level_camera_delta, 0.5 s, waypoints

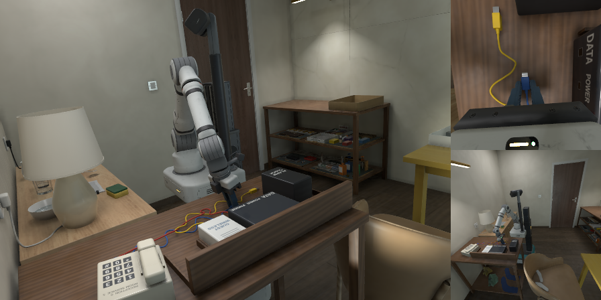R -26 463 963, 20 97 16, 60 0 -80, 18. Base. Camera 479, -3 27 96, 99 11 0

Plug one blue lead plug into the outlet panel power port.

R501485498500500500482
